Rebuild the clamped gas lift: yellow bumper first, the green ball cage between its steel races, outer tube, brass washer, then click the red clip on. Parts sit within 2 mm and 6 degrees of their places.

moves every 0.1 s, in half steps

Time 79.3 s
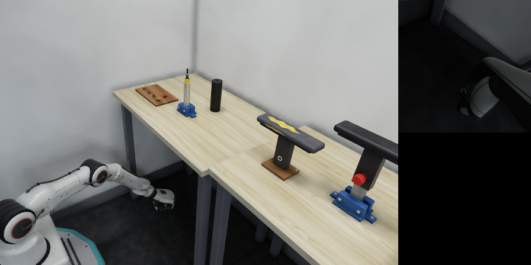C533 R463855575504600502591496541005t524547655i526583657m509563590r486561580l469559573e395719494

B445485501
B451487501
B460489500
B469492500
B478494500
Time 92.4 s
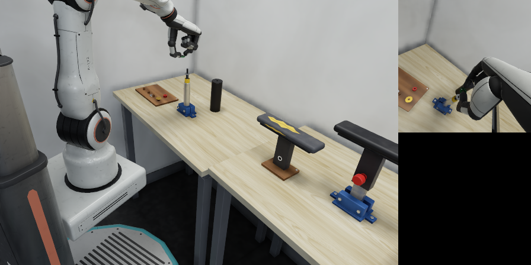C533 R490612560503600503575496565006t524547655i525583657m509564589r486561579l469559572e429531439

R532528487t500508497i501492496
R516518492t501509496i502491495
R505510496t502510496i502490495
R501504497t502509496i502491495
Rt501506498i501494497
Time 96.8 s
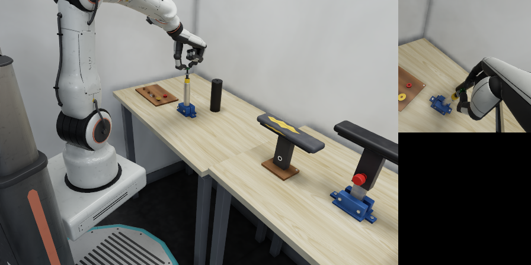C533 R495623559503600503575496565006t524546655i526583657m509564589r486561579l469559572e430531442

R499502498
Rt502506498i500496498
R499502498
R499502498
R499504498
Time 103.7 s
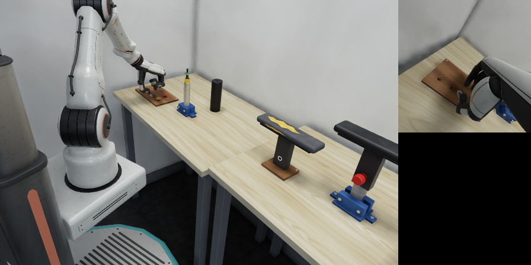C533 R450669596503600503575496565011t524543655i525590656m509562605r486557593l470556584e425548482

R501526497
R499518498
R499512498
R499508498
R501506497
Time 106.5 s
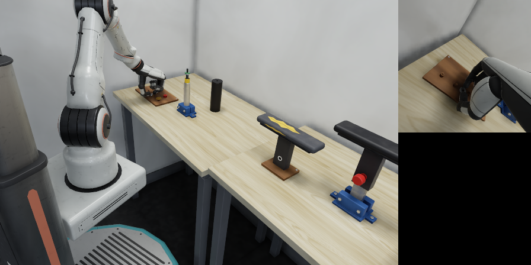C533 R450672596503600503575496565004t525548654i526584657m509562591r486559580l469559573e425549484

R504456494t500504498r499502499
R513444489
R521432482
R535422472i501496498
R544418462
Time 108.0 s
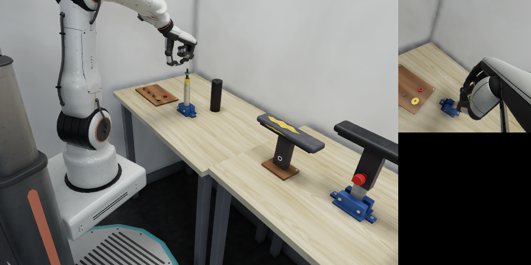C533 R487621566503600503575496566005t524547655i526584657m509564589r485561580l469559572e430532444

R551468458
R533484472
R516498486
R506504494t501508496i501492496r500501499
Rt501505498i501495498
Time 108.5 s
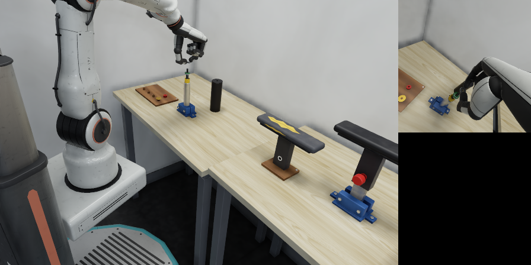C533 R495617559503600503575496566005t524547655i526584657m509564589r486561580l469559572e430531440

R501500497t501504498i501496498
hold
Ri500496498
R499500498
R499506498
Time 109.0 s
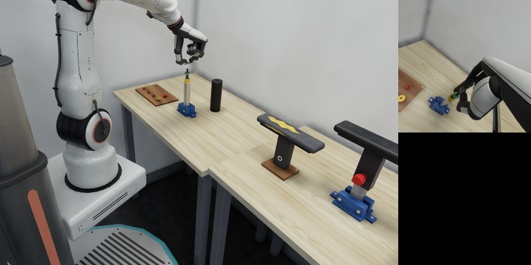C533 R495617559503600503575496565005t525547655i525584657m509564589r486561579l469559572e430531440

R499514496
R499518496
R499518496
R499514498
R499508498
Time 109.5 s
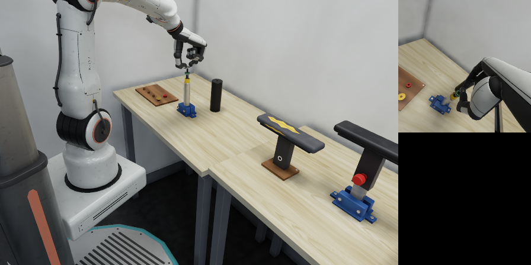C533 R495622559503600503575496566005t525547655i525584657m509564589r486561579l469559572e430531441

R499502498
hold
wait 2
R499500498
R499502498
R501502497
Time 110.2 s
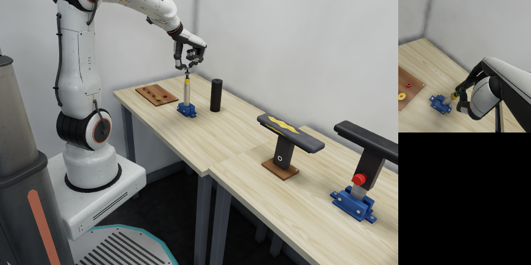C533 R495623559503600503575496565005t525547655i525584657m509564589r486561579l469559572e430531441

R501502497
R499504498
R499506498
R499506498
R501508497
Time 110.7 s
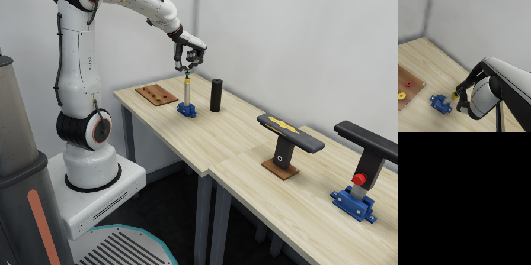C533 R495624559503600503575496566005t525547655i525584657m509564589r486561579l469559572e430531441

R501508497
R499508498
R500508500
R500508500
R499506498
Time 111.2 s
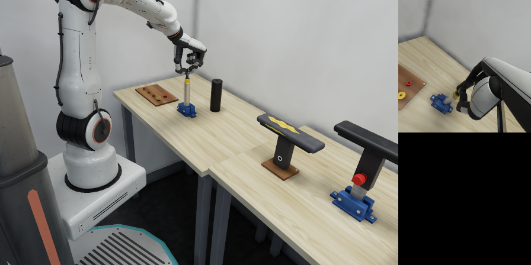C533 R495627559503600503575496566005t525547654i525584657m509564589r486561579l469559572e431531442

R499504498
hold
hold
Rt500502499i501498499
Rt500500501i500499500
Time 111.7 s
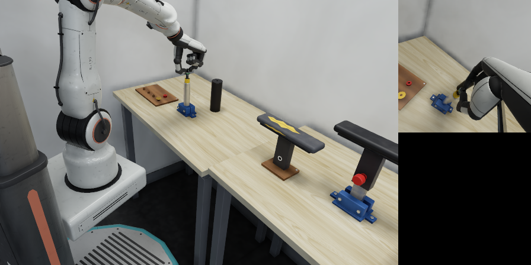C533 R495627559503600503575496566005t525547654i526584657m509564589r486561579l469559572e431531442

Rt500499500i500501500
Rt500498500i499502500
Rt500497500i499503500
Ri500504500m500499506r500498505l501498504
Rt500499500m500499508l500498504
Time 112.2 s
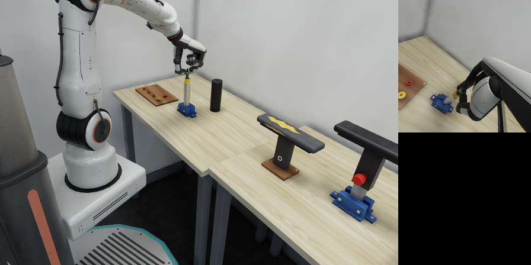C533 R495628559503600503575496566009t525544655i525588657m509563593r486560582l469558575e431531443

Ri500502500m500500508r500497509l501497508
R501492497m499500508r500499506l500499505
R501480497m499499507r500500505l500500504
R499462498m500499505r500500503l501500502
R499446498m500500503r500500503l501499503
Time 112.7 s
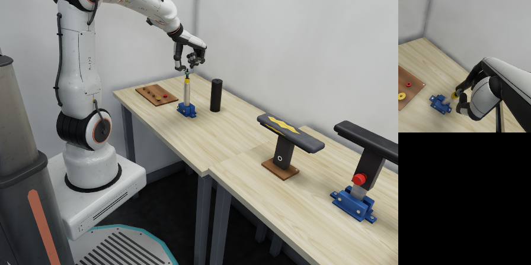C533 R495622559503600503576496565010t525544655i525589657m509562604r486558591l469556582e430531441

R499442498l501500502
R499450498r500499502l501500502
R500468500m500500501
R502486499
hold
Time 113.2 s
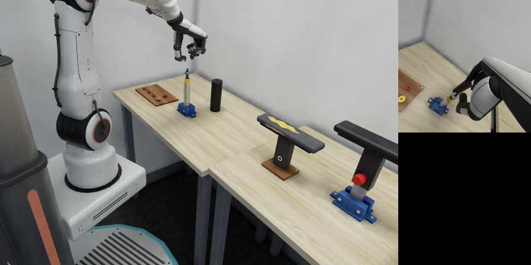C533 R495613559503600503575496565010t525544655i525589657m509562605r486557594l470556584e429531439

hold
R499498498
Rt500499501i499502502m500500501
Rt500491511i498514514m499501514
Rt499469522i500534522m498520549
Rt500456519i505547515m497552565
Rt499457508i507535505m499581550
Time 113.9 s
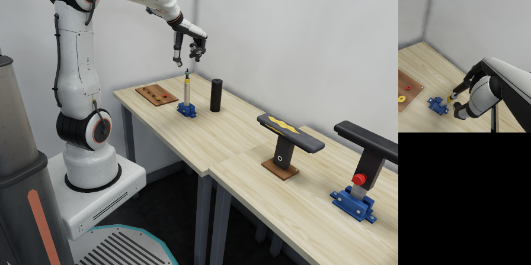C533 R495613559503600503575496566071t524513676i525627679m507583658r486557594l470556584e429531439

Rt498473499i507518499m502556521
Rt497486497i505508498m503533502
Rm502513499
Ri502506498
hold
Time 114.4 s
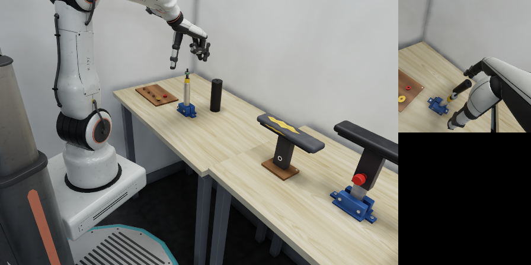C533 R495613559503600503575496566136t521484675i533644679m509649678r486557594l470556584e429531439

hold
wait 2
R504494499t500510502i500498500m500496500
R506492500t500515502i500492500m500490500
R518492503t500516501i500492499m500488500
R532496508t500511500i500495498m500488500
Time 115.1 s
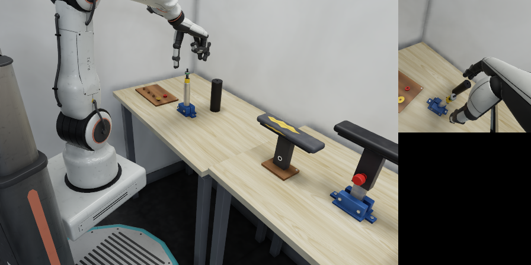C533 R496612559503600503575496566117t521499677i533636679m509640678r486557594l470556584e430531440

R558506516498500501500t500510500i500493499m500488500
R578516525499500503500t500512500i500489500m500488500
R589528527499500503500t500512500i500488500m500488500
R591536526499500503500t500510500i501488500m500488500
R582546523t500509500i501488500m500488500
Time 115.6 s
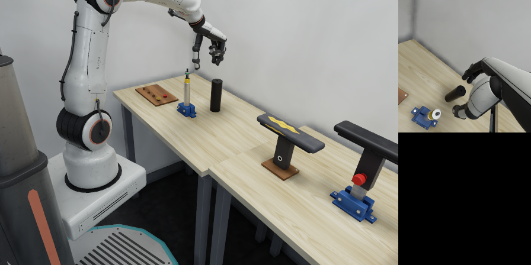C533 R516618566500600500575500566082t521517677i533620678m509620678r486557594l470556584e440535454

R570550519500500500500t500498500i500499500m500499500
R548546511t500504499i499498500m500498499r500500499l500500499
R525536506t500502500i500495500m500495500r500500501l500500501
R509524501t500504500i500495500m500495500l500500501
R504516499t500501500i501500500m501500500
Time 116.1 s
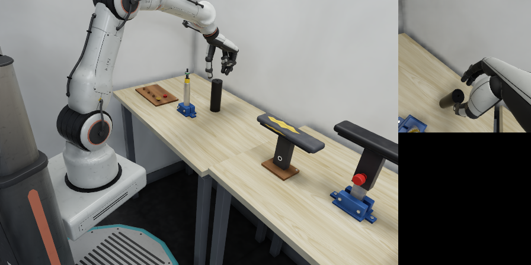C533 R528629569499600500575501566068t521522677i534612678m509611678r486557594l470555585e448540462

R501506497t500508499i500497499m500498499r500500498l500500498
Rt500501500i500498500m500499500r500500499l500500499
Rt500503500i499497500m500497500r500500499
Rt500497500i500500501m500500501r500500501l501500501
hold
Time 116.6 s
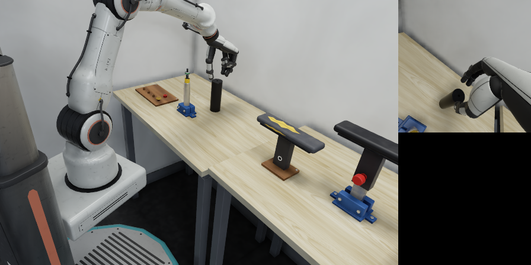C533 R528630569500600500575500566064t521525676i534610678m509610678r486557594l470555585e448540462

Rt500497500
hold
R497498499
hold
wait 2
R498516494
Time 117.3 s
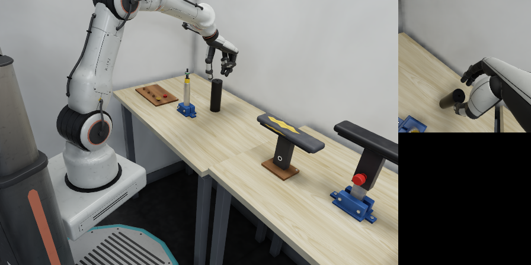C533 R528630569500600500575500566066t521523676i534610678m509610678r486557594l470555585e448540462

R497534492
R497542492
R498536494
R499528496
R499522498
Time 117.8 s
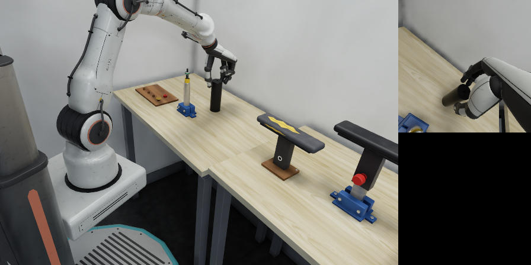C533 R527640568500600500575500566066t521523676i534610678m509610678r486557594l470555585e449541464

hold
hold
R499496498
hold
Rt500503500i500496499m500497499
Rt500505500i500494499m500494499
